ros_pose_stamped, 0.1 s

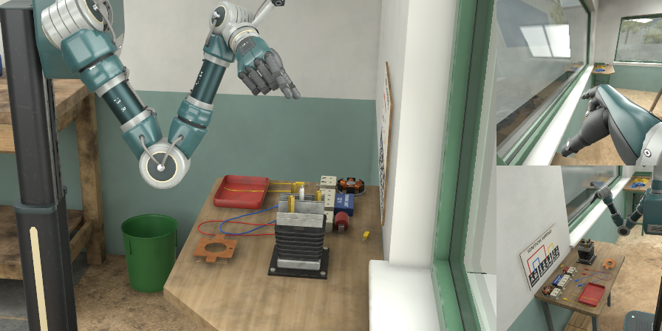R 505 -332 458, 62 -30 -72, -15 -95 27, 72, tips 15 -12 123, 15 105 124, 6 43 74, -10 40 66, -21 39 60. Base. Camera 474 -1678 829, -3 93 -36, 100 4 0
pose: {position: {x: 0.5046, y: -0.3324, z: 0.4583}, orientation: {x: 0.927, y: -0.023, z: 0.340, w: 0.156}}
gripper: {position: 0.0716}
thumb: {thumb_x: 0.0151, thumb_y: -0.0123, thumb_z: 0.1230}
index: {index_x: 0.0150, index_y: 0.1054, index_z: 0.1236}
middle: {middle_x: 0.0061, middle_y: 0.0433, middle_z: 0.0744}
ring: {ring_x: -0.0100, ring_y: 0.0400, ring_z: 0.0660}
little: {little_x: -0.0213, little_y: 0.0386, little_z: 0.0602}
base: {forward: 0.0000, left: 0.0000, turn_left: 0.000}

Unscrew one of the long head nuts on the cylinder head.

pose: {position: {x: 0.5239, y: -0.2484, z: 0.3502}, orientation: {x: 0.960, y: 0.111, z: 0.238, w: 0.093}}
thumb: {thumb_x: 0.0149, thumb_y: -0.0120, thumb_z: 0.1231}
index: {index_x: 0.0149, index_y: 0.1057, index_z: 0.1242}
middle: {middle_x: 0.0061, middle_y: 0.0433, middle_z: 0.0743}
ring: {ring_x: -0.0101, ring_y: 0.0401, ring_z: 0.0659}
little: {little_x: -0.0210, little_y: 0.0386, little_z: 0.0601}
base: {forward: -0.0002, left: 0.0000, turn_left: 0.000}
